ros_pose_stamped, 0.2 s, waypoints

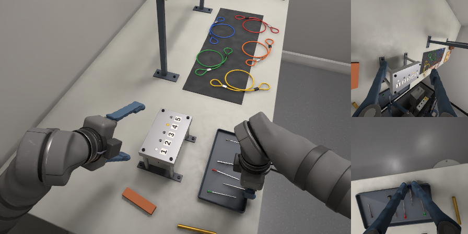R 562 -107 31, 2 -18 -98, -99 -13 0, 13. L 514 223 159, 71 1 -71, 71 1 71, 124. Camera 282 -23 650, 53 27 -80, 45 -89 0
right_pose: {position: {x: 0.5624, y: -0.1065, z: 0.0309}, orientation: {x: 0.748, y: -0.658, z: 0.068, w: 0.058}}
right_gripper: {position: 0.0130}
left_pose: {position: {x: 0.5139, y: 0.2229, z: 0.1588}, orientation: {x: 0.648, y: 0.658, z: 0.272, w: 0.270}}
left_gripper: {position: 0.1240}

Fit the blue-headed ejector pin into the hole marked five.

right_pose: {position: {x: 0.5624, y: -0.1020, z: 0.0309}, orientation: {x: 0.748, y: -0.661, z: 0.048, w: 0.041}}
left_pose: {position: {x: 0.5140, y: 0.2230, z: 0.1588}, orientation: {x: 0.648, y: 0.658, z: 0.273, w: 0.270}}
